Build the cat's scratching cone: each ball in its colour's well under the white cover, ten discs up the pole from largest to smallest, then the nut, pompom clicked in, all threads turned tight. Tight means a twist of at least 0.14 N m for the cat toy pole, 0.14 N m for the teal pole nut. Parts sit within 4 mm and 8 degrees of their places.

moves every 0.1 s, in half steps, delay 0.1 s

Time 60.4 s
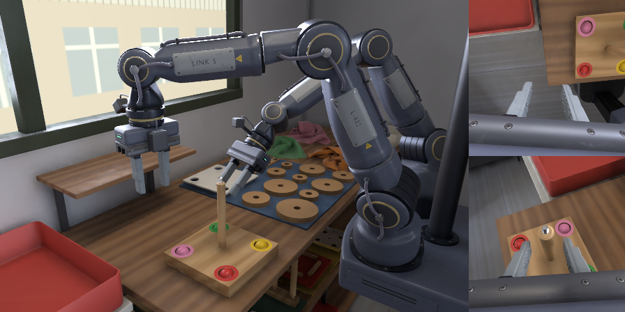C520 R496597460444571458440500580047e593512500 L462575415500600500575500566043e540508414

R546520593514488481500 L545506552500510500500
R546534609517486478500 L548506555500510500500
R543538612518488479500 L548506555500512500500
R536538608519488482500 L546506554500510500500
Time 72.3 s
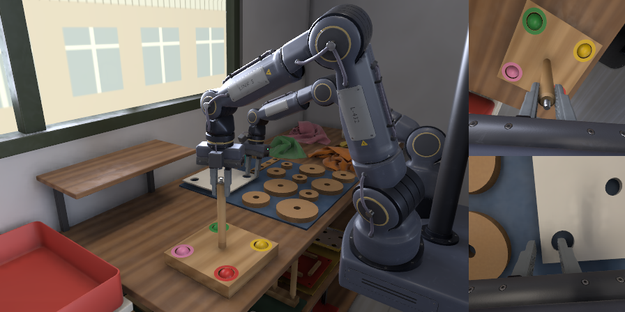C520 R519639583490598486420500560032e580548546 L493599457500600500594500466021e548504415

L503500500500616500500
L503500500500614500500
L504500498500614500500
L504500498500614500500
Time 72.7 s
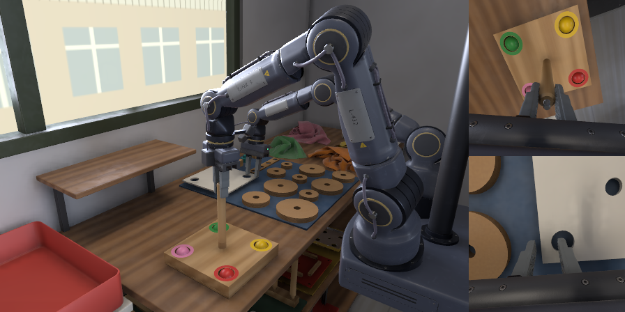C520 R519639583490598486420500560032e580548546 L492599457500600500541500409021e547504413

L504500498498614499500
L504500498498616499500
L504500498498614499500
L504500498498612499500
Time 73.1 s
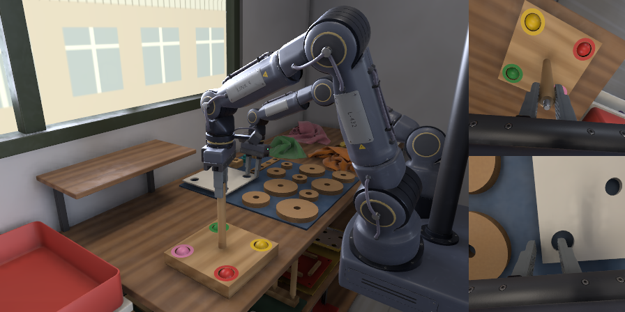C520 R519639583490598486420500560032e580548546 L492599457500600500462500408021e546505411

L504500498498612499500
L504500498500612500500
L503500497500614500500
L503500497500614500500
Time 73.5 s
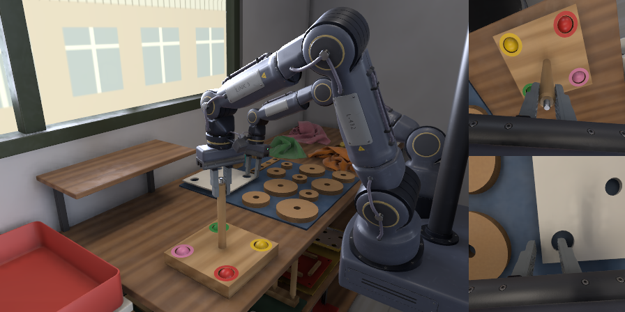C520 R519639583490598486420500560032e580548546 L493599457500600500407500463021e545506409

L503500497500614500500
L503500497500614500500
L503500497500614500500
L503500497500614500500
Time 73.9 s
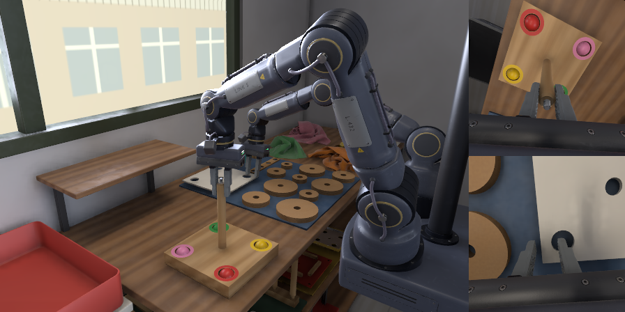C520 R519639583490598486420500560032e580548546 L493599457500600501408500540021e543506407

L503500497500616500500
L503500497500614500500
L501500498500614500500
L501500498500606500500
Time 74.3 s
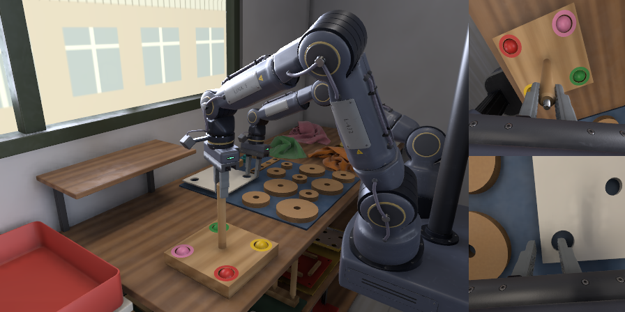C520 R519639583490598486420500560032e580548546 L493599457500600500466500594021e542507406

L501500498500568500500
L501500498500530500500
hold
hold
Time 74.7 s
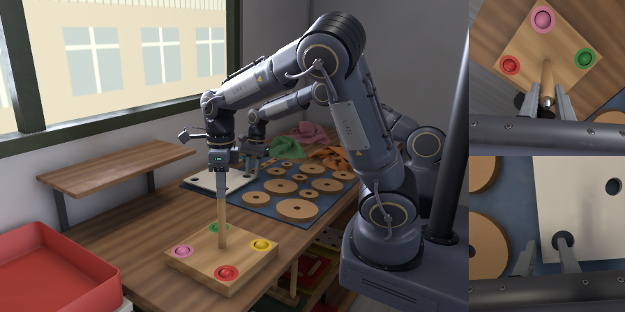C520 R519639583490598486420500560032e580548546 L493600457500600500506500600021e542508405

L501500498500498500513
hold
hold
hold
L503498500500494500500
